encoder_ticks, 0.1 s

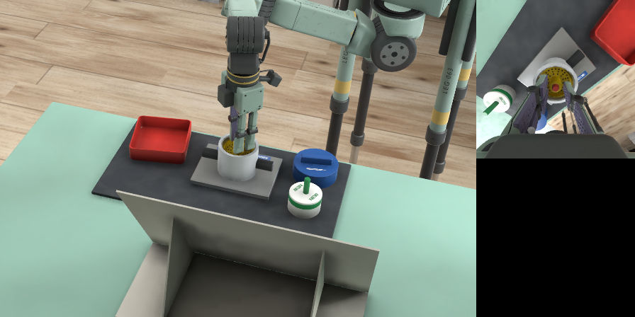R joints 63 107 -73 87 -74 107 -117, 728 -154 104, 0 0 -100, -56 -83 0, 28. Torso joints 554. Camera 1892 395 1114, -70 -33 -64, -46 89 4
2761,3260,1215,3032,1210,3268,712,28,554

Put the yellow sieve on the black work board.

2761,3260,1216,3033,1210,3268,712,0,554
